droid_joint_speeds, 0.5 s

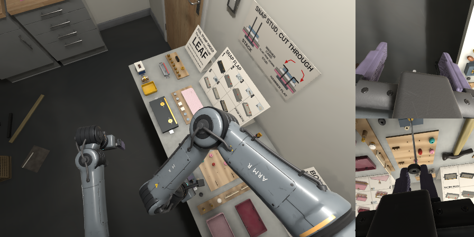R joints 69 -19 -138 96 -81 -18 106, 221 -73 223, 16 -45 -88, 94 33 0, 21. L joints -2 0 3 102 -2 -100 -1, 420 261 264, 0 0 -100, 0 -100 0, 94. Torso joints 755. Base. Camera 215 -9 1042, 36 -6 -93, -17 -99 0

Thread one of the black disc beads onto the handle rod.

[-0.05, -0.02, 0.01, -0.08, -0.02, -0.02, -0.05, 1.00, 0.00, 0.00, 0.00, 0.00, 0.00, 0.00, 0.00, 0.00, 0.000, 0.000, 0.000, 0.000]
